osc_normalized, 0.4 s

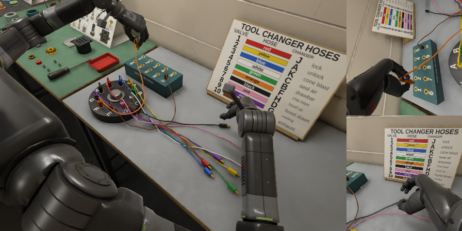R 521 -226 127, 12 60 -79, 99 -9 8, 30, tips 15 24 124, 24 69 125, 6 69 125, -10 41 66, -21 39 60. L 582 252 190, 26 23 -94, -55 83 5, 7, tips 15 -33 124, 25 -54 126, 6 -56 124, -11 -43 56, -22 -42 51. Base. Camera 17 -406 645, 53 43 -73, 64 -77 0

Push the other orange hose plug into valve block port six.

[-0.020, -0.364, -0.061, -0.427, 0.050, 0.087, 0.39, 0.000, 0.000, 0.000, 0.000, 0.000, 0.000, 0.000, 0.000, 0.000, 0.000, 0.000, 0.000, 0.000, 0.000, 0.000, 0.020, 0.199, -0.248, 0.010, 0.010, 0.198, 1.00, 0.000, 0.000, 0.000, 0.000, 0.000, 0.000, 0.000, 0.000, 0.000, 0.000, 0.000, 0.000, 0.000, 0.000, 0.000, 0.000, 0.000, 0.000]
